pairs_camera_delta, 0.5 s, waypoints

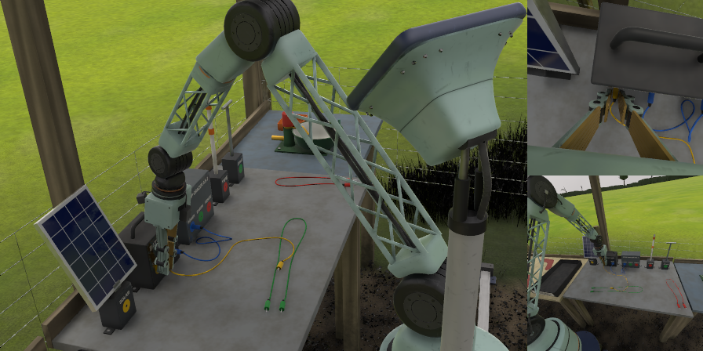R -275 247 1734, -11 86 50, 32 -44 84, 18. Base. Camera 1858, -7 -89 -44

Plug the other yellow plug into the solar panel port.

position x=+3 y=-10 z=-7 rotation rx=+0.1 ry=+0.1 rz=-0.1 grip=+10 | base forward=+0 left=+0 turn_left=+0.0
